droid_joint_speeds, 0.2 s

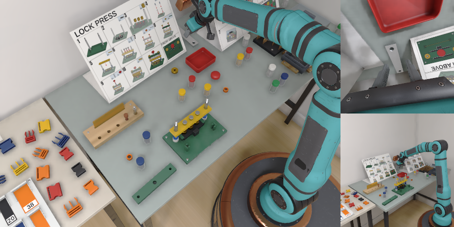R joints 32 7 107 7 40 -13, 696 -378 66, 42 -17 -89, 39 92 0, 45. Camera 304 525 949, 26 -47 -84, -88 -48 0

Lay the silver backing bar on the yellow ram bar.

[0.01, 0.16, -0.13, 0.01, -0.03, -0.02, 0.59]
